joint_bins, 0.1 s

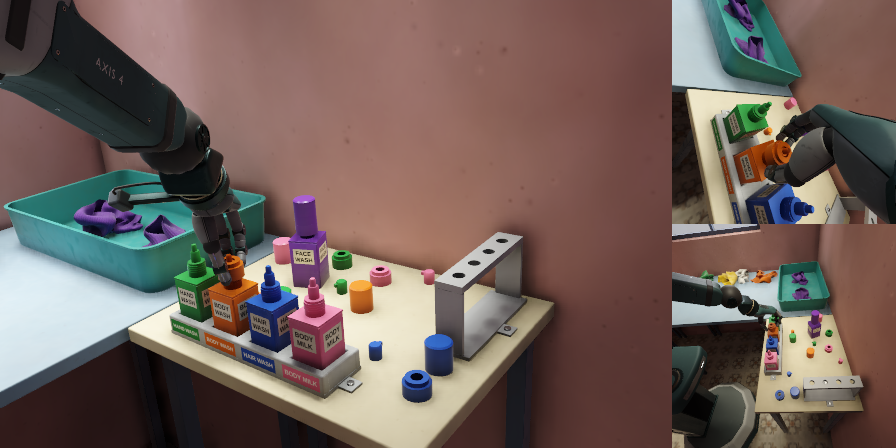R joints -26 5 117 20 -9, 508 230 922, 6 -7 -100, 84 55 1, 39, tips 15 20 125, 24 74 126, 7 74 125. Torso joints 469. Base. Camera 8 -395 1269, 71 61 -35, 63 -78 -7

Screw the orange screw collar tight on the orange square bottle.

125 122 141 107 88 104 128 128 128 128 128 128 128 128 128 128 128 128 128
